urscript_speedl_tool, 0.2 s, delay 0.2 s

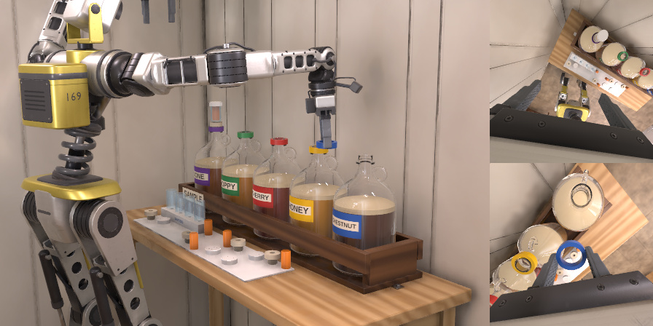R 205 248 1632, 8 100 0, -3 0 -100, 52. L -281 -82 2163, 0 100 0, 77 0 -64, 110. Base. Camera 589, 0 18 98, 100 1 0

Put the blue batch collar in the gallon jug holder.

speedl(in_tool([0.159, 0.078, 0.018, 0.00, 0.00, 0.00]), a=5) # right
rq_move(159) # right
speedl(in_tool([0.000, 0.000, 0.000, 0.00, 0.00, 0.00]), a=5) # left
rq_move(0) # left
set_base([0.000, 0.000, 0.00])
